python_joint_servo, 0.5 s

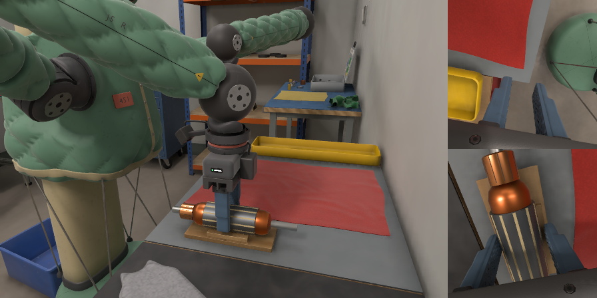R joints -34 130 24 124 110 -60 42, 625 -343 36, 0 0 -100, -12 99 0, 51. L joints 108 30 -93 134 104 -84 18, 472 -15 97, 0 0 -100, -99 -10 0, 26. Torso joints 459. Base. Camera 824 -785 332, -40 85 -34, 91 42 -2
right.servo_j([-0.592, 2.273, 0.427, 2.160, 1.927, -1.043, 0.727])
right.gripper.move(0.051)
left.servo_j([1.879, 0.523, -1.626, 2.334, 1.824, -1.459, 0.322])
left.gripper.move(0.026)
torso.move(0.459)
base.move(0.000, 0.000, 0.000)

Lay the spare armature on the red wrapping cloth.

right.servo_j([-0.572, 2.269, 0.439, 2.160, 1.951, -1.066, 0.702])
right.gripper.move(0.036)
left.servo_j([1.880, 0.523, -1.626, 2.335, 1.824, -1.459, 0.323])
